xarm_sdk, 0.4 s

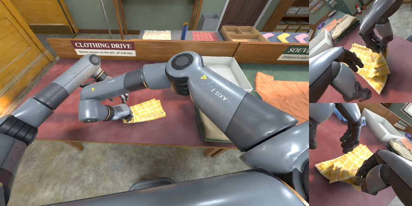R 467 104 69, 8 3 -100, 49 -87 1, 0, tips 16 47 120, 24 56 123, 6 55 122, -13 53 121. L 570 133 90, -7 2 -100, 30 95 0, 55, tips 17 -11 124, 27 -82 125, 6 -82 125, -16 -83 121. Base. Head -8 53. Camera 124 -10 620, 60 -9 -80, -14 -99 0
right.set_servo_cartesian([466.8, 104.2, 69.2, 179.5, -4.7, 29.4])
right.set_gripper_position(0)
right.move_thumb(16.5, 46.8, 119.5)
right.move_index(24.3, 55.7, 123.5)
right.move_middle(5.6, 54.6, 122.3)
right.move_ring(-13.1, 53.2, 121.1)
left.set_servo_cartesian([569.7, 133.4, 90.2, 179.9, -4.3, 162.5])
left.set_gripper_position(487)
left.move_thumb(16.7, -10.7, 123.6)
left.move_index(26.7, -82.0, 125.0)
left.move_middle(5.6, -82.5, 124.7)
left.move_ring(-15.8, -82.9, 121.4)
base.move(0.0, 0.0, 0.0)
head.move(-8.1, 52.9)

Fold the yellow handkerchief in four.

right.set_servo_cartesian([453.7, 101.5, 52.3, 179.5, -4.7, 29.4])
right.move_thumb(20.6, 65.6, 109.5)
right.move_index(23.3, 41.0, 117.2)
right.move_middle(5.6, 50.3, 120.1)
right.move_ring(-13.2, 53.1, 121.1)
left.set_gripper_position(488)
left.move_thumb(16.6, -11.1, 123.1)
left.move_index(26.5, -82.2, 125.0)
left.move_middle(5.6, -82.9, 125.1)
left.move_ring(-15.8, -83.1, 121.4)
head.move(-8.2, 52.9)
